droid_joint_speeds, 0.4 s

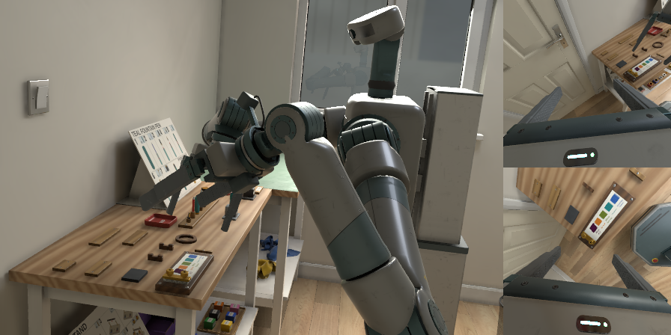R joints 78 -6 -73 112 -114 102 172, 443 203 952, 22 26 -94, -85 -43 -32, 128. L joints -22 58 75 132 -83 91 -11, 391 522 1087, 76 -26 -59, -43 -89 -15, 128. Torso joints 642. Base. Camera 113 1365 1349, 18 -96 -22, -98 -19 7

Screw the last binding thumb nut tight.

done
